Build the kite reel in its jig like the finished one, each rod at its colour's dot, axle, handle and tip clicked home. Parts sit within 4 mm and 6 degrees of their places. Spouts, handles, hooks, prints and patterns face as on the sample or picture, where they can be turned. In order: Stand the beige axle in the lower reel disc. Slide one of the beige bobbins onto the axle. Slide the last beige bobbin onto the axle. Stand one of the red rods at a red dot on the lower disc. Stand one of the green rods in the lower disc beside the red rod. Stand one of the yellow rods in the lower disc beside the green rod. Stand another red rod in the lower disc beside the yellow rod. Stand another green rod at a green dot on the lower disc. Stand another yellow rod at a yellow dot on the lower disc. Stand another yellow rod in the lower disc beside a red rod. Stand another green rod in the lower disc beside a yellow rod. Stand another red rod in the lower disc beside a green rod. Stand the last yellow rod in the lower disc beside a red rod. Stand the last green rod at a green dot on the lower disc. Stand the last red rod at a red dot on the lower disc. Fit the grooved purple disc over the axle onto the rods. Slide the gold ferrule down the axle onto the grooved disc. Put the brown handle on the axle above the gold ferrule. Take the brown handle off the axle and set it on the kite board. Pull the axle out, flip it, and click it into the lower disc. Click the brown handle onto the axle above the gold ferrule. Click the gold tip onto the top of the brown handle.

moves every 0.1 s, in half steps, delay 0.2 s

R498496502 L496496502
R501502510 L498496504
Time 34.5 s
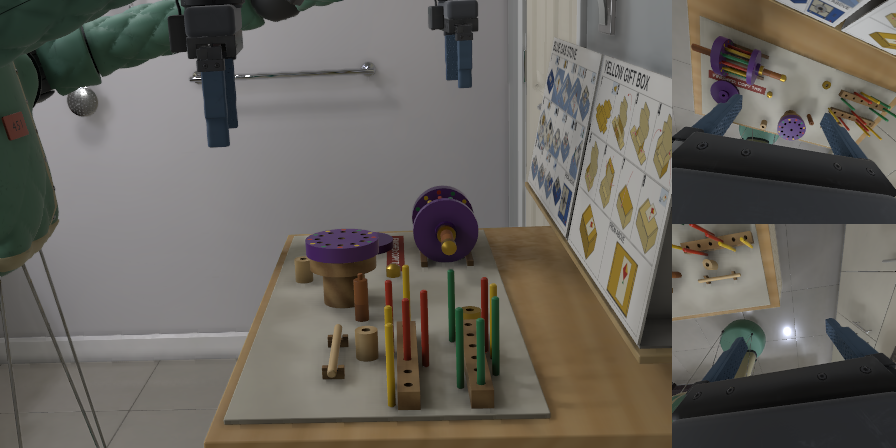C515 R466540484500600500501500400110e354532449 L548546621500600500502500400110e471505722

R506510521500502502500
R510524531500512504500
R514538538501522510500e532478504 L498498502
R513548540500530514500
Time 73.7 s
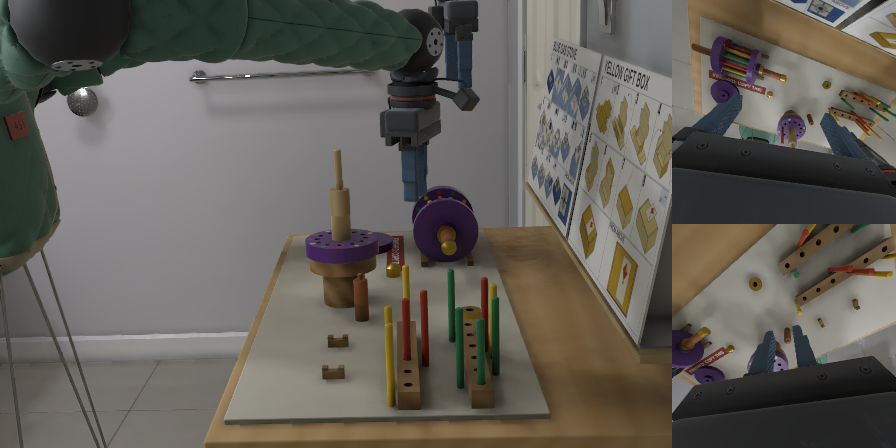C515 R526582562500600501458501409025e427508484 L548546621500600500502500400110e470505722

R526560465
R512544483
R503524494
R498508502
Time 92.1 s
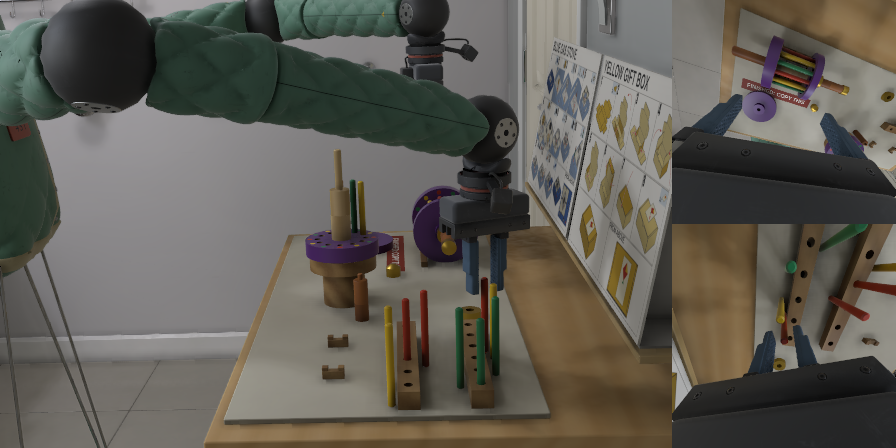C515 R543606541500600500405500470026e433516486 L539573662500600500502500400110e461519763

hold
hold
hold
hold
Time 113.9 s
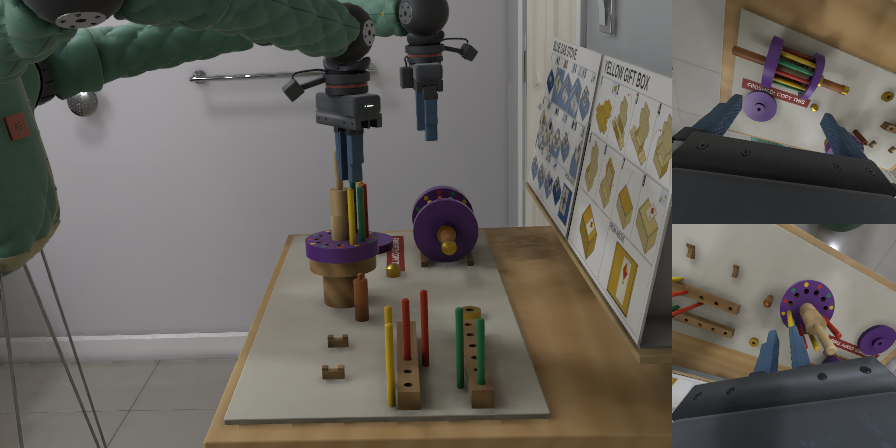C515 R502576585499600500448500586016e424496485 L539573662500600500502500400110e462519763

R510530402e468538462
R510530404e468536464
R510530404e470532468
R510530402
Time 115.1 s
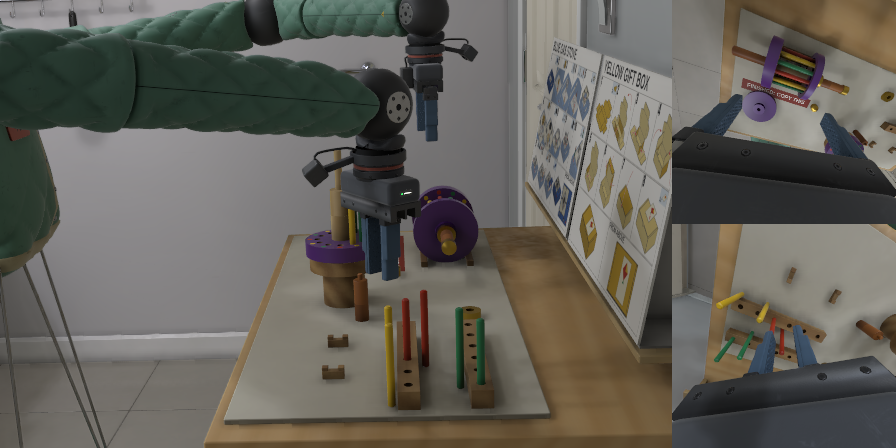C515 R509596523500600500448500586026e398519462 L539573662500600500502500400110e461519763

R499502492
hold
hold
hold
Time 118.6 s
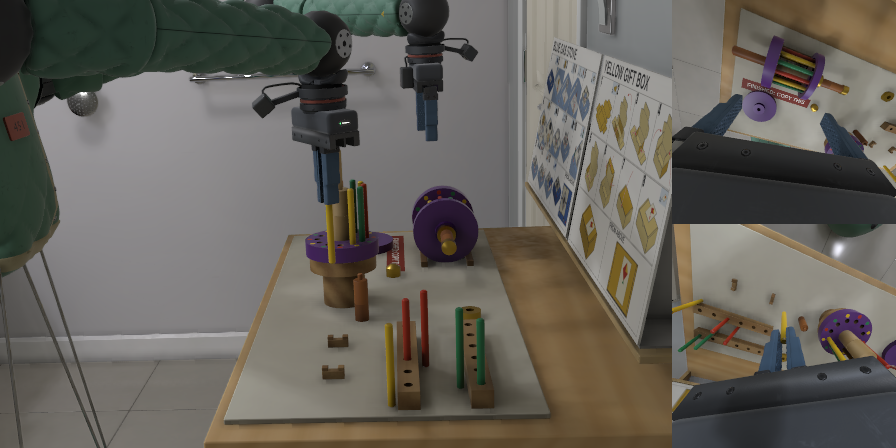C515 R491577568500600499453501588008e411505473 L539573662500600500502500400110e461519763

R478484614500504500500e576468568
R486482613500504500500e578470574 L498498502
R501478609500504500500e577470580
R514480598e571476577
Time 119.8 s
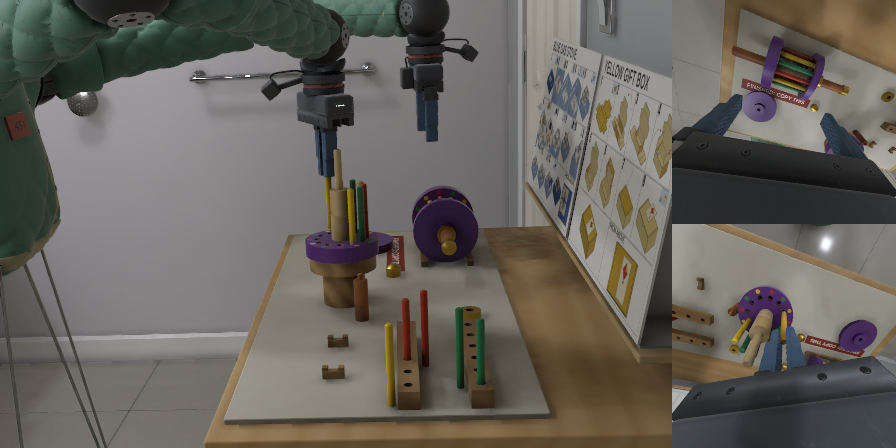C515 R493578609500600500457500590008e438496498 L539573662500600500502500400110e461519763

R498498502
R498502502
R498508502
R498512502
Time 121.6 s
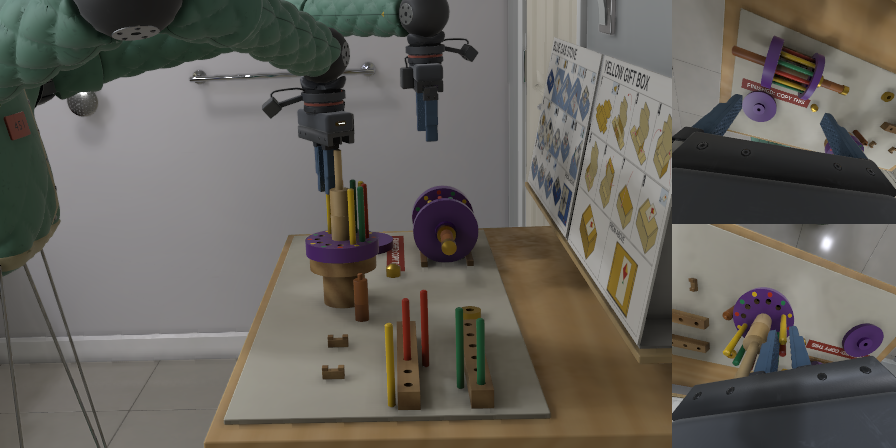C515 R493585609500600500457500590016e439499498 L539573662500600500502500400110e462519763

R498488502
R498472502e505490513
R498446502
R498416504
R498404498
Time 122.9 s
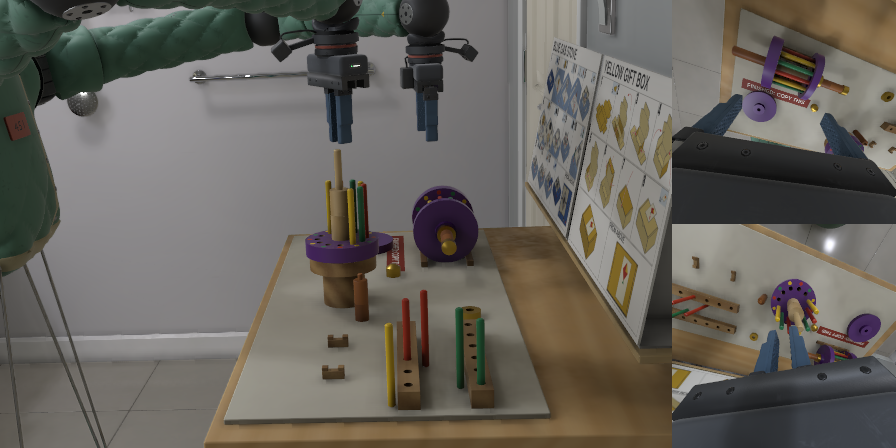C515 R501564589500600500454500589016e425496486 L539573662500600500502500400110e462519763

R538530404498496500500e483536474
R540530400498496500500e485536476
R538530402500494500500e487534478
R536530402500494498500e490532483
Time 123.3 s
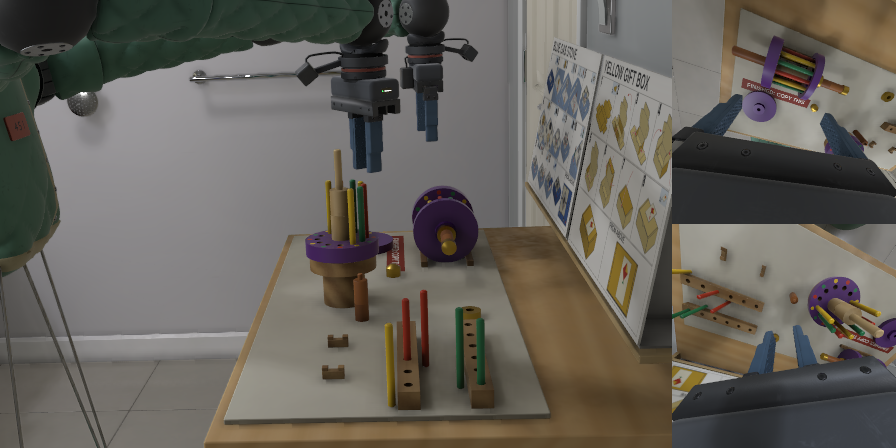C515 R509571567500600500450500587026e418504478 L539573662500600500502500400110e461519763

R538530402498496498500e492530485
R538532400498496500500e495528489
R540532400498494500500e501526494
R540532402500494498500e504526497
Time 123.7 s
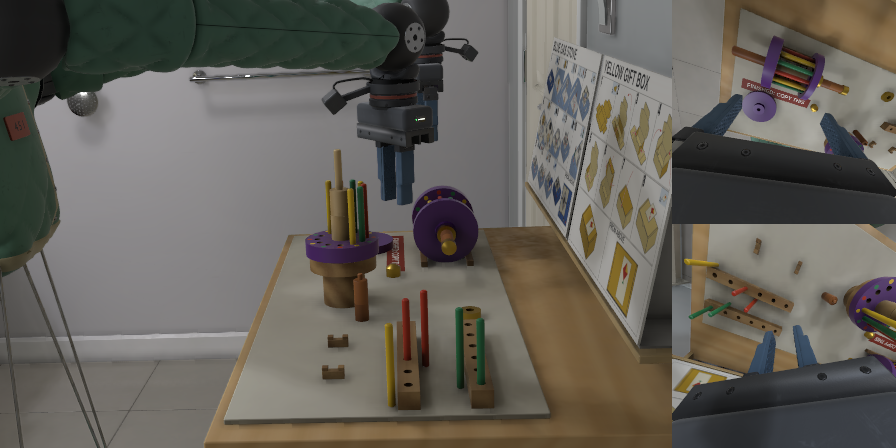C515 R518578545500600500447500585026e413509473 L539573662500600500502500400110e461519763

R538538402500494498500e508526499
R533544411
R529554423498498500500
R523554444498498500500
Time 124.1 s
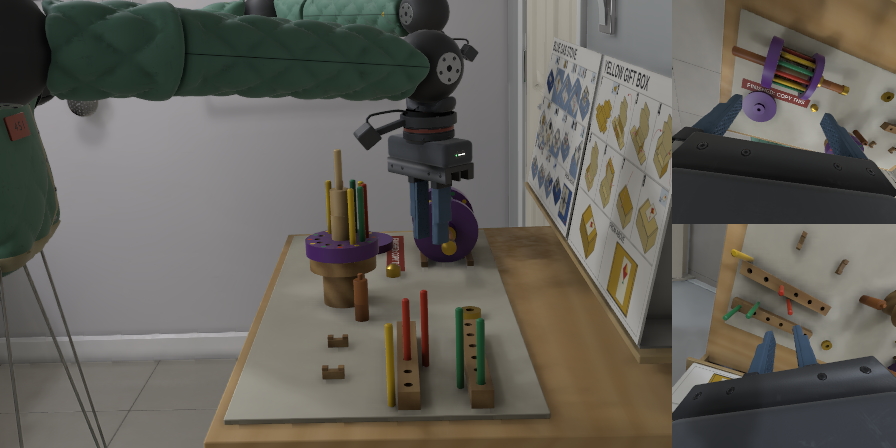C515 R526587524500600501443499582026e411515470 L539573662500600500502500400110e461519763

R512544471
R503528490
hold
hold
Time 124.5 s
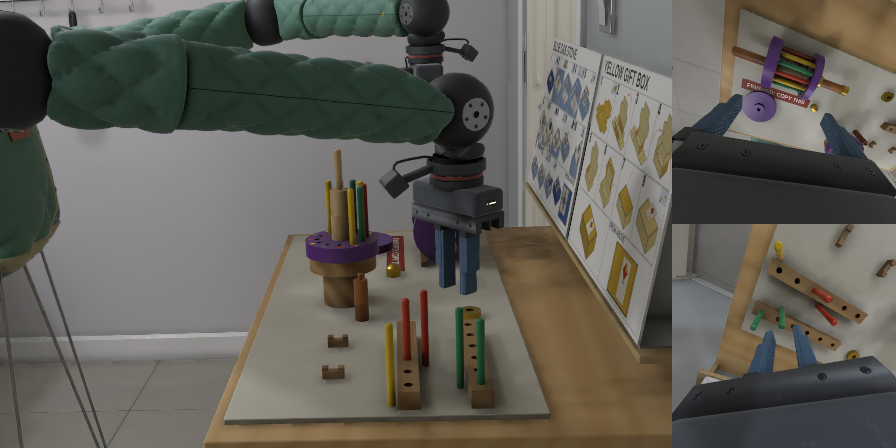C515 R531598513500600500442500582026e413519470 L539573662500600500502500400110e461519763

hold
hold
R498512502
R498526502
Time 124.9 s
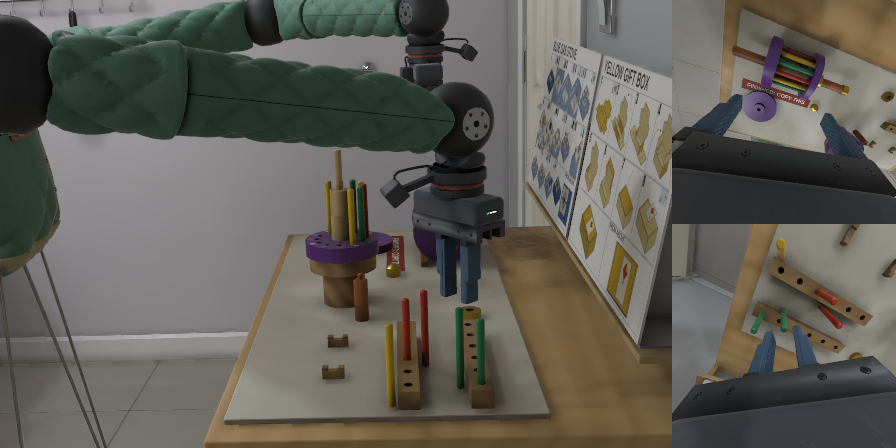C515 R531599513500600500442500582026e412519470 L539573662500600500502500400110e461519763

R498532502
R498526502
R496514502e521504513
R496502502
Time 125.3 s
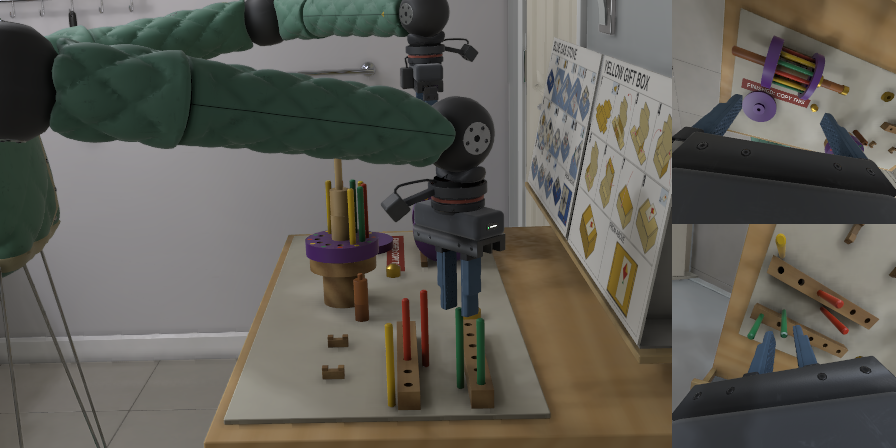C515 R531605513500600500442500582026e413521470 L539573662500600500502500400110e461519763

hold
R498496504500500500474
hold
hold
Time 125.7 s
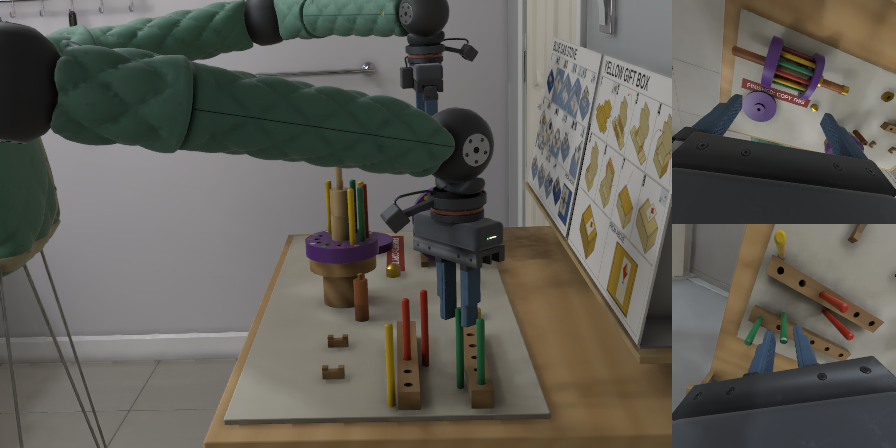C515 R530606513500600500442500582026e414521471 L539573662500600500502500400110e461519763

hold
R498494502
R498482502
R498464502
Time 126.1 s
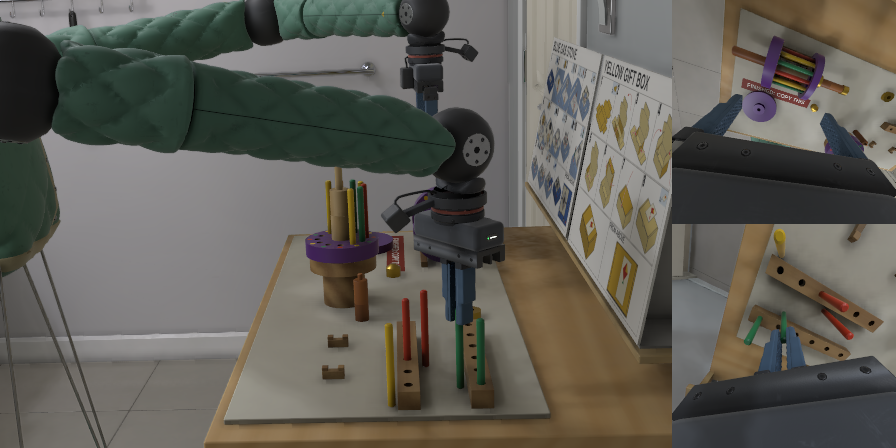C515 R530606513500600500442500582008e414521471 L539573662500600500502500400110e461519763

R496436503
R491414509
R481400524e501472506
R467404540e499468506
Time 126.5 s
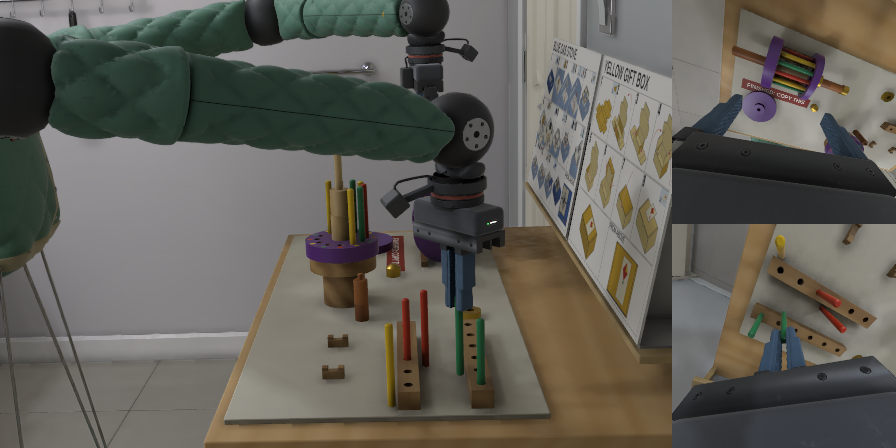C515 R530597514500600500442500582008e412518470 L539573662500600500502500400110e461519763

R455422557500498500500e498474504
R445436572500496500500
R442456580500496500500
R439468585500496502500
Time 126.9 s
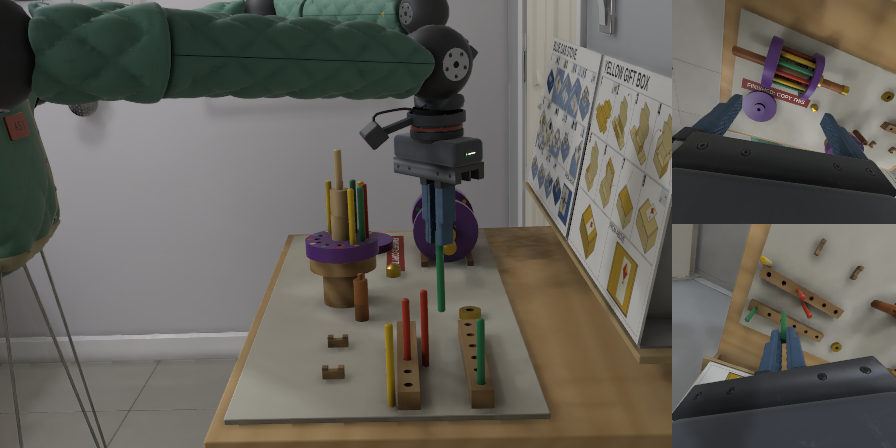C515 R523579523501600500442501581008e407512468 L539573662500600500502500400110e461519763

R439478589500496502500e513484512
R438484593502494502500
R441488592502494500500
R440494593500496500500
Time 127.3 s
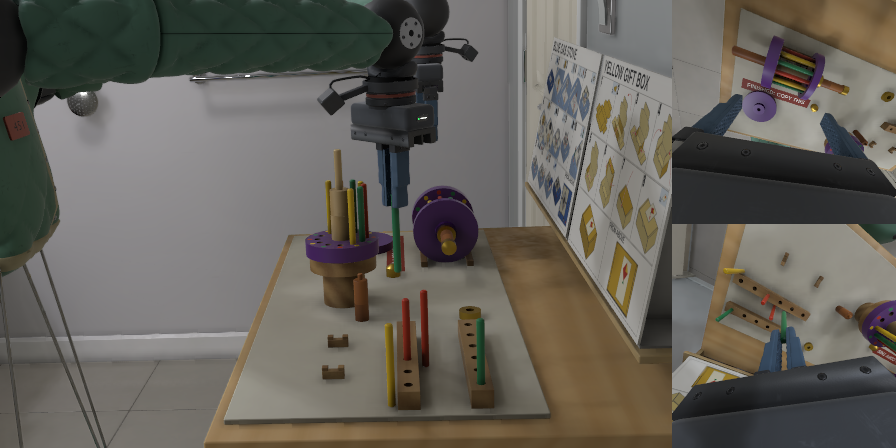C515 R511574541500600499439501579008e406509469 L539573662500600500502500400110e461519763

R442498594500496500500e533486524
R444502594e537480529
R448502596502496500500
R450504599500494500500
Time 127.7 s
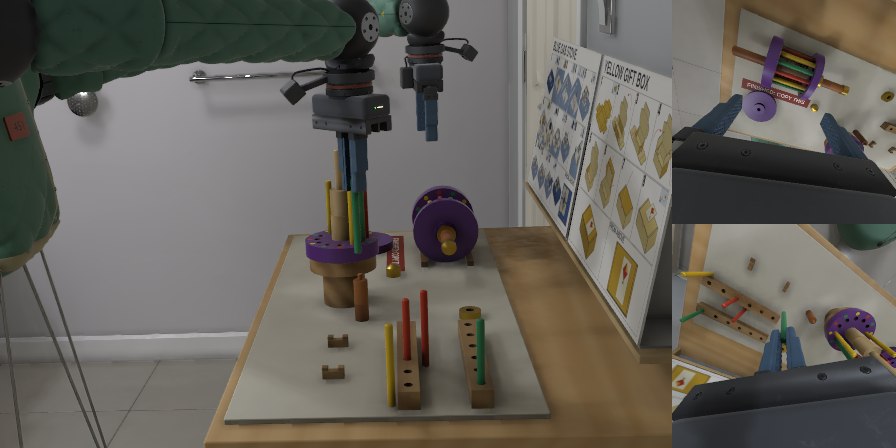C515 R499573561501600500436501577008e410506472 L539573662500600500502500400110e461519763

R454504599500494502500
R458504600500496502500e560480550
R465504605502496500500e565478558
R475504606502496500500e570480567
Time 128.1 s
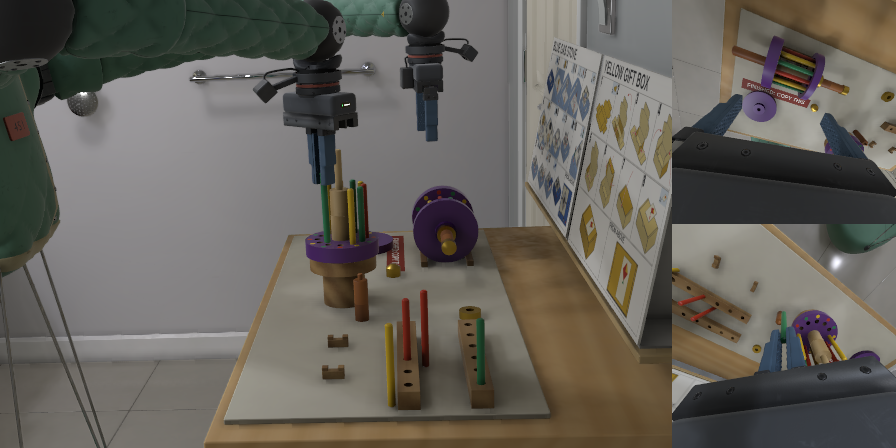C515 R489574581500600499434500575008e420502479 L539573662500600500502500400110e461519763

R497504594500496500500e570486567
R513504578e566492566
R517508546e545502544
R512514520
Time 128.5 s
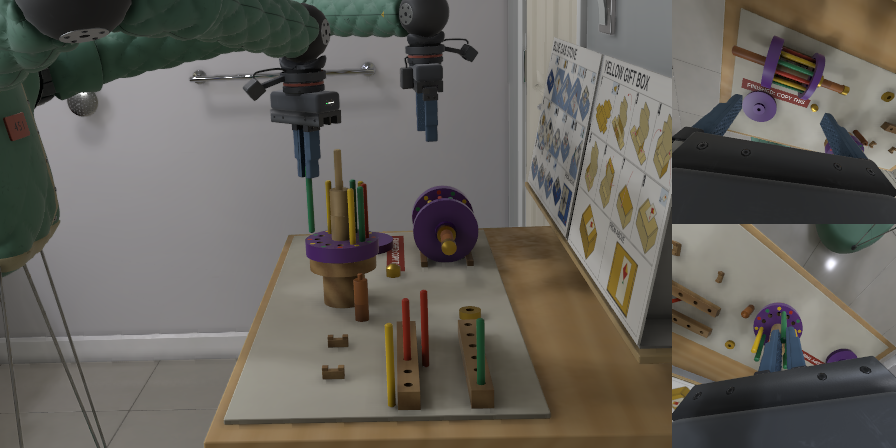C515 R486576602500600499432500573008e433497492 L539573662500600500502500400110e462519763

hold
R500500500
hold
hold
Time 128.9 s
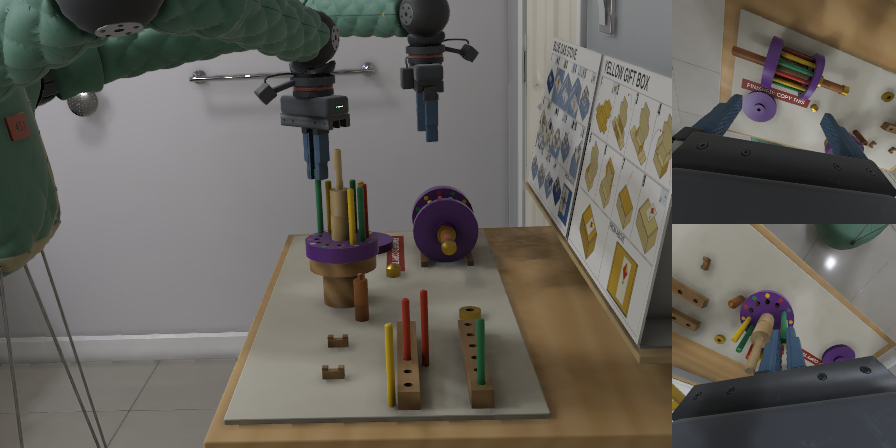C515 R489578606500600500432500573008e435498495 L539573662500600500502500400110e461519763

R500500502
R500504502
R498508502
R498512502
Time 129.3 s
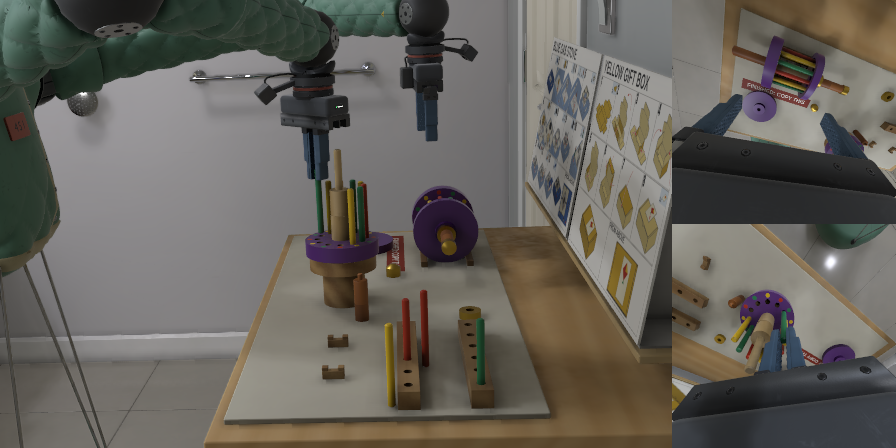C515 R489579606500600500432500573008e435498495 L539573662500600500502500400110e461519763

R496518502
R498524502
R498524502
R498522502
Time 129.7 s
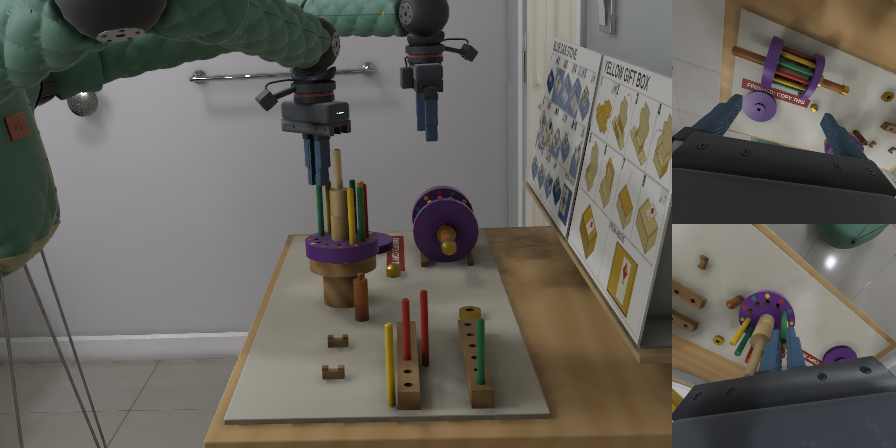C515 R489582606500600500432500573008e436500495 L539573662500600500502500400110e462519763

R498512502
R498502502
R498500500
hold
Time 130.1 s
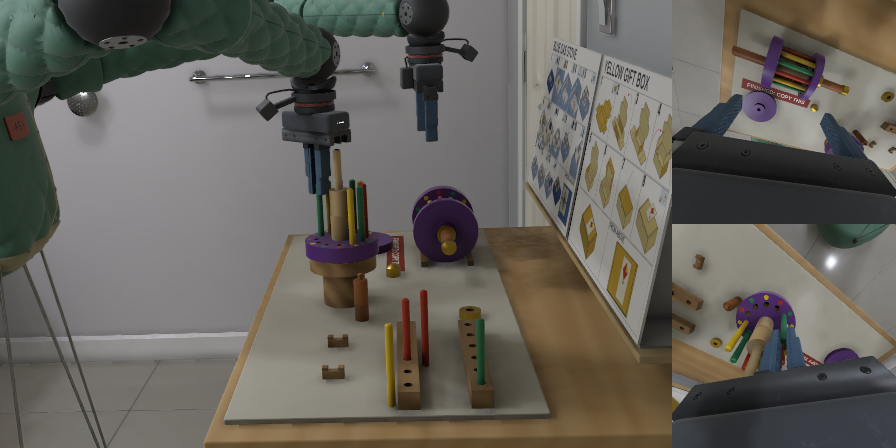C515 R489585606500600500432500573008e437501495 L539573662500600500502500400110e462519763

hold
hold
R498496502
hold
hold
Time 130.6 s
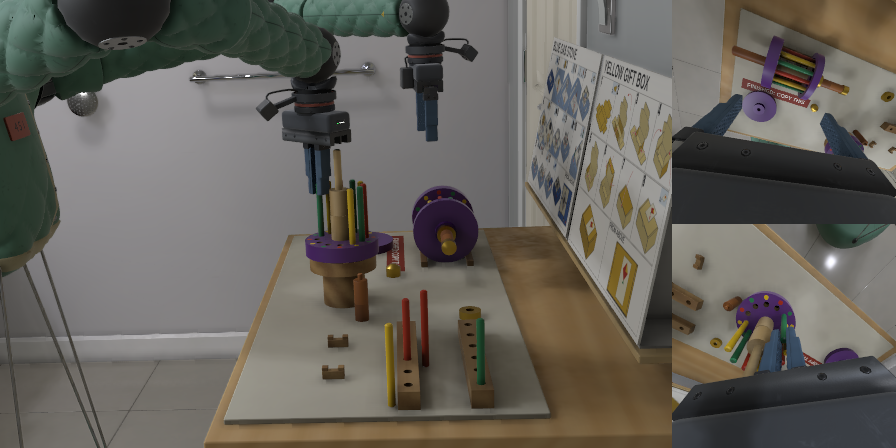C515 R489584606500600500432500573008e436501495 L539573662500600500502500400110e462519763

hold
R498498502500500500510
R498498502500500500508
hold
hold
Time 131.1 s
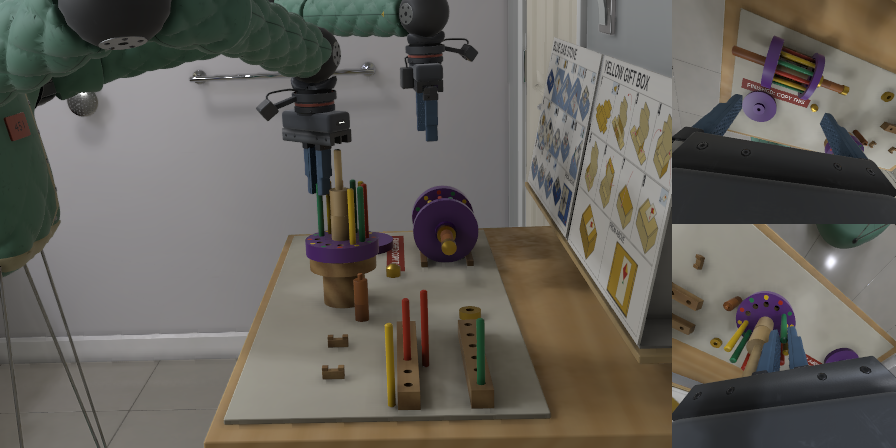C515 R489585606500600500432500573018e436501495 L539573662500600500502500400110e461519763

R498492502
R498480502
R496462500
R492438497
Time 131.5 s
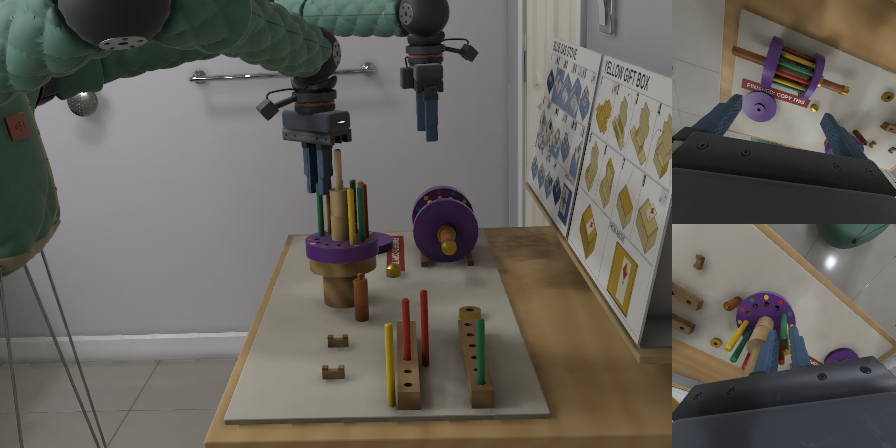C515 R489583606500600500432500573016e436501495 L539573662500600500502500400110e461519763

R486432486
R480452467e473492477
R482482445500498500500e466510464
R493512423500494500500e460530451
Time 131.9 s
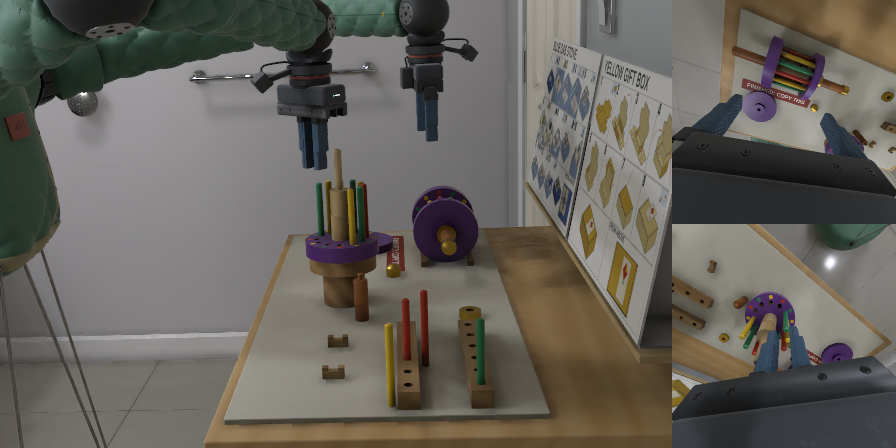C515 R487572602500600500432500573016e431497490 L539573662500600500502500400110e461519763

R505532408500490500509e458542449
R518540403500488500500e461542455
R529538409500486500500
R535536414498486500500
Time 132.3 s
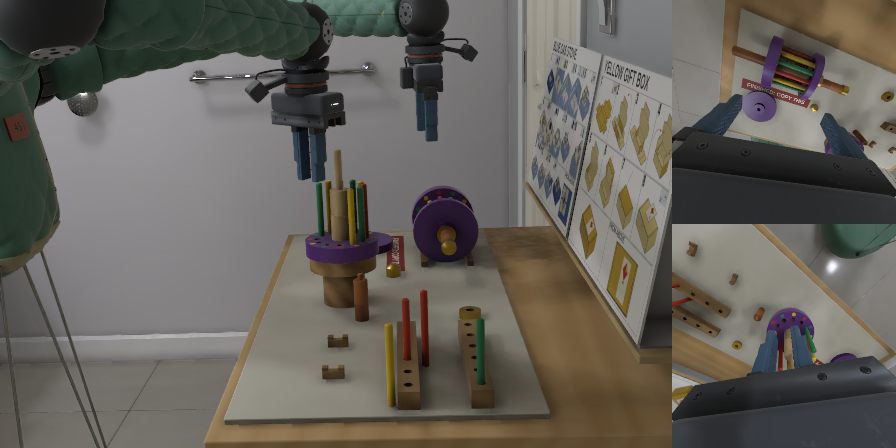C515 R488577584500600500427500568025e419504479 L539573662500600500502500400110e461519763

R541538412498484500500
R547534415500484500500e486532482
R550532417500486500500e493526489
R555530416498486498500e499524494
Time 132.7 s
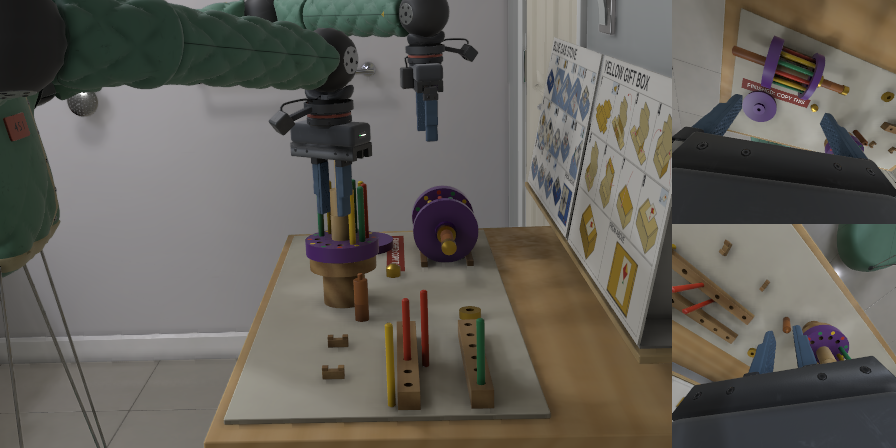C515 R497586565499600500420499559025e413512472 L539573662500600500502500400110e461519763

R556530416498484498500e504522498
R560528419498484498500e512520503
R562526421500486500500e515516506
R561524427500490500500
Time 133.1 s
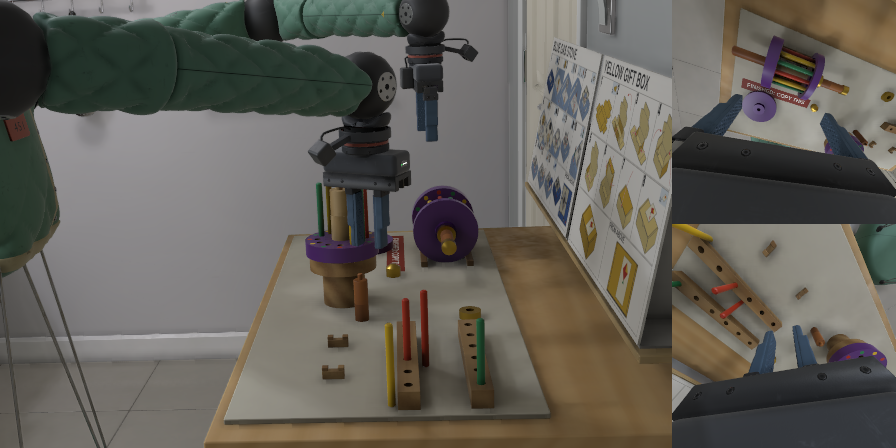C515 R509593546500600500413500550025e410516469 L539573662500600500502500400110e461519763

R554520436498492498500
R537514458498496498500
R521506476
hold
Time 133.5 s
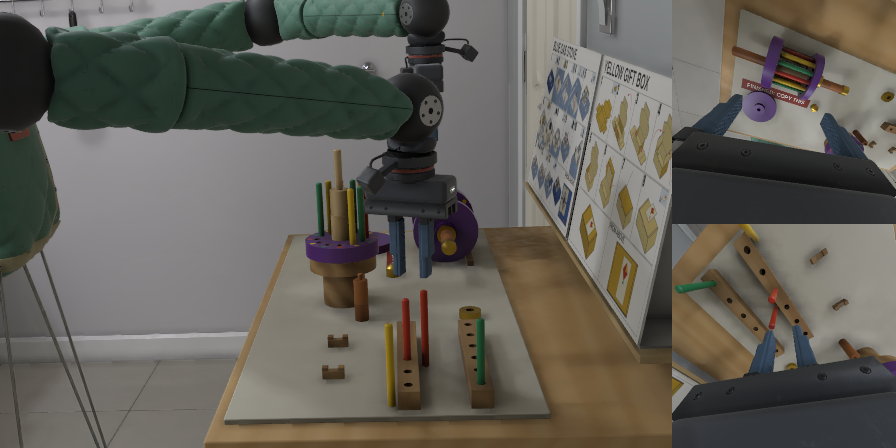C515 R521598533500600500411500545025e412519470 L539573662500600500502500400110e461519763

R500498500
R498496502
hold
R498502502
R498516502
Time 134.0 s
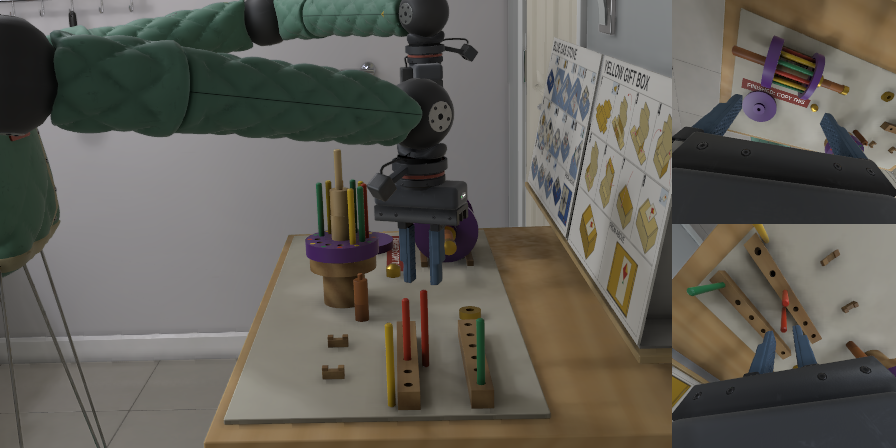C515 R522599531500600500411500545025e412519470 L539573662500600500502500400110e461519763

R498526502
R498530502
R498526502
R498514502
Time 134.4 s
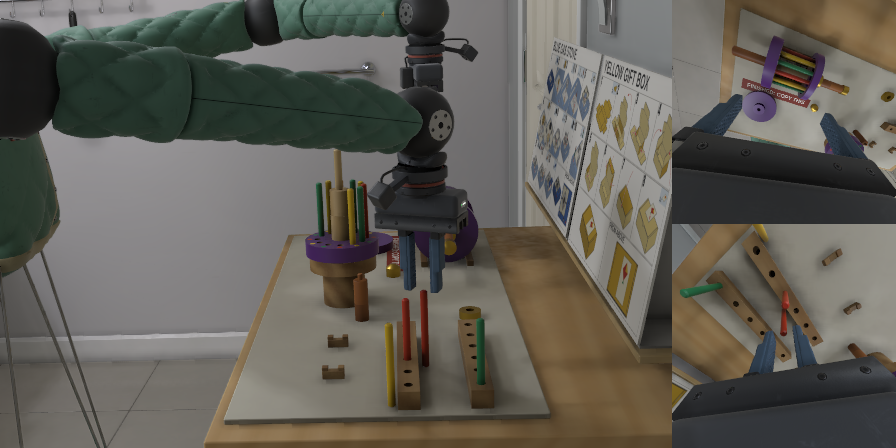C515 R522603531500600500411500545025e413521470 L539573662500600500502500400110e461519763

hold
hold
R498494502500500500475
hold
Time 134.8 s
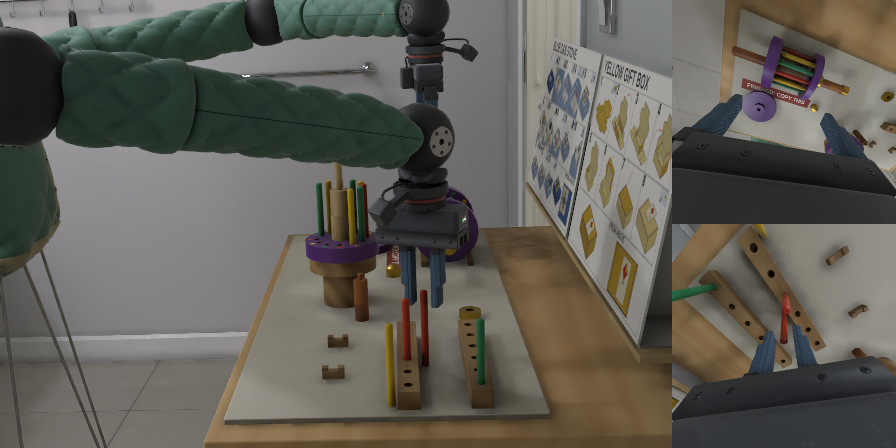C515 R522606531500600500411500545025e413522470 L539573662500600500502500400110e461519763

R498496502
hold
hold
hold
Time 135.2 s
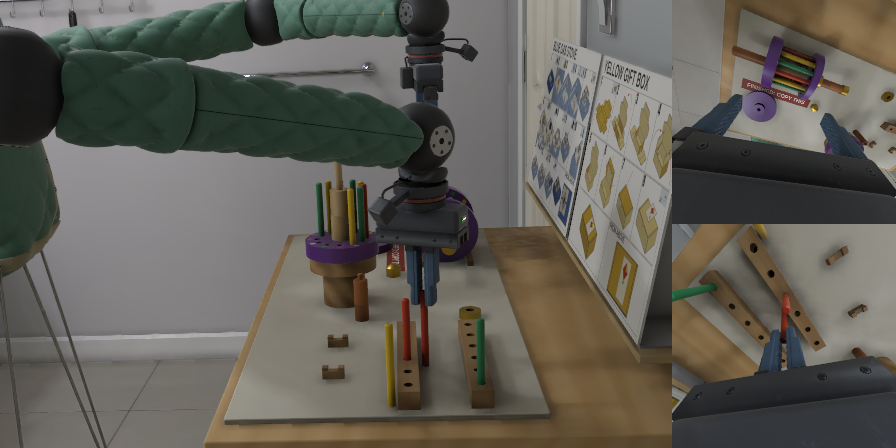C515 R522606531500600500411500545008e413522470 L539573662500600500502500400110e461519763

R498490502
R498476502e513492510
R498456504e511484509
R495432505e509480509
R486420516e503478506
R469420539500496500500
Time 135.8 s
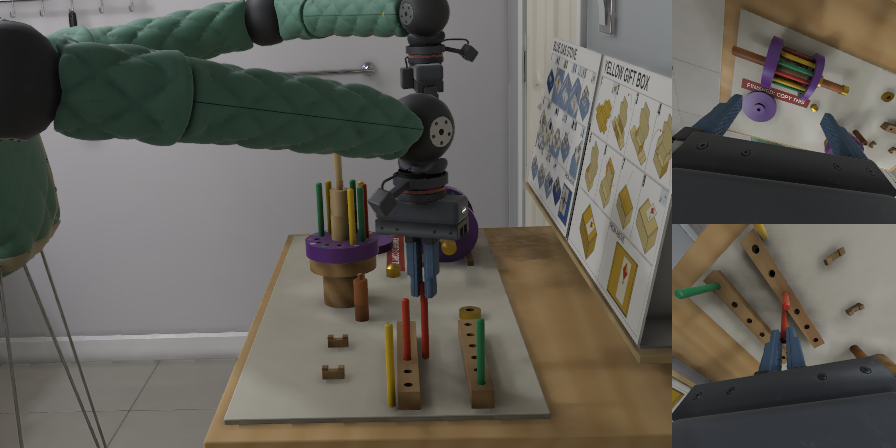C515 R522601532500600500411500545008e412518470 L539573662500600500502500400110e461519763

R456430561500494500500
R446444578500494500500
R441454588500492502500e516480514
R439466589500492502500e522478519
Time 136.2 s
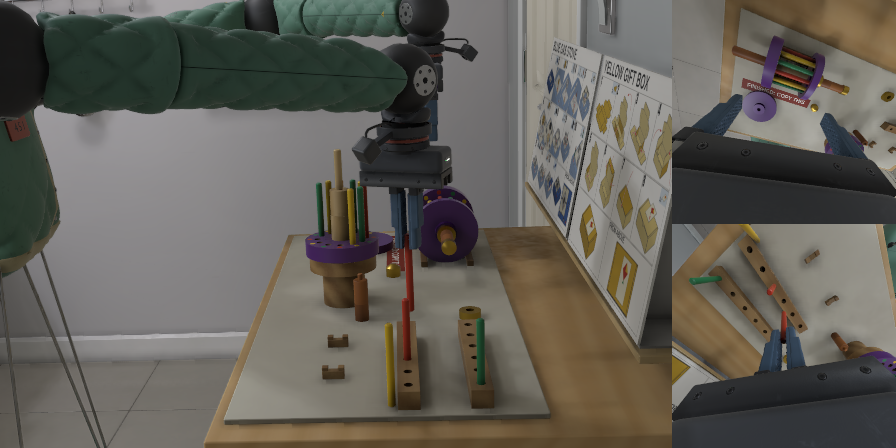C515 R515585541501600500409501542008e410514470 L539573662500600500502500400110e461519763

R440470595500492500500e526478521
R440478595500492500500e531484524
R442480598502492500500e539484531
R444482598502494502500e542482533
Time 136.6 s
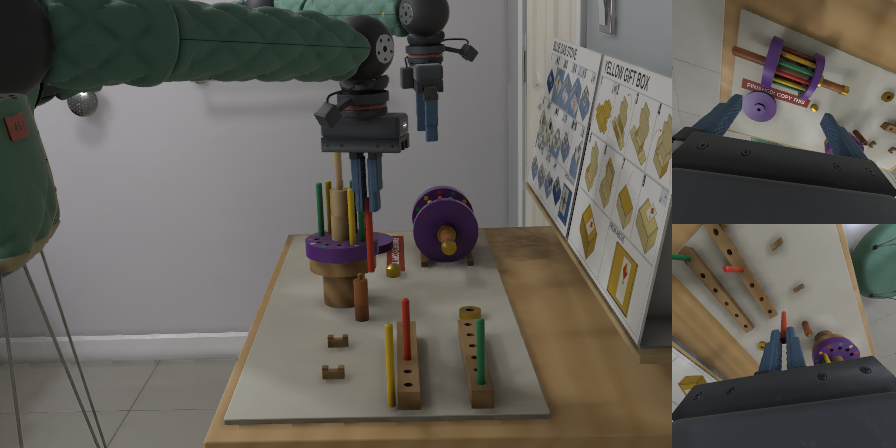C515 R503579560501600499407501537008e413509473 L539573662500600500502500400110e461519763

R448486600500494502500e550480540
R451490605500492500500e555478547
R457494604500492500500e560482554
R468498597e562486556
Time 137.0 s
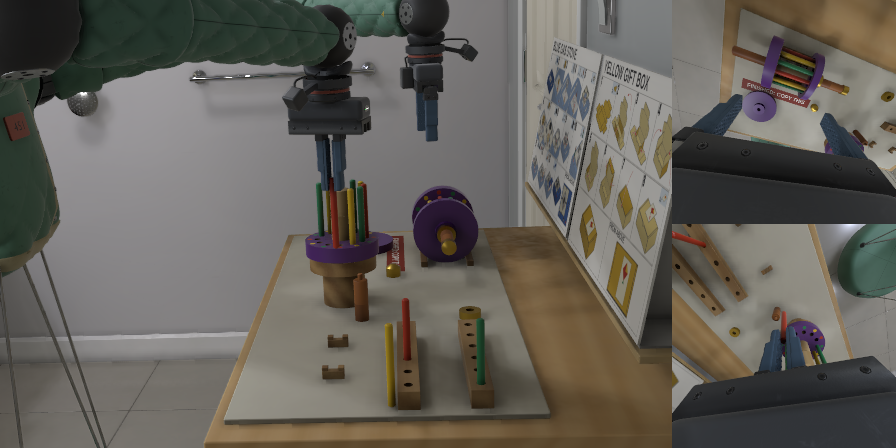C515 R492576581500600500405500532008e421504480 L539573662500600500502500400110e461519763

R482506584502496500500e560492556
R494510554
R501512524
R501506508
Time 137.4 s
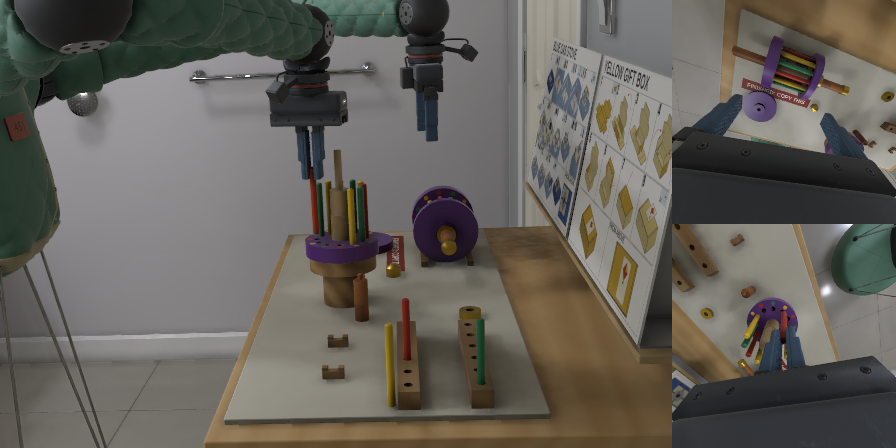C515 R487577600500600500404500529008e431501489 L539573662500600500502500400110e462519763

hold
hold
hold
R498500502
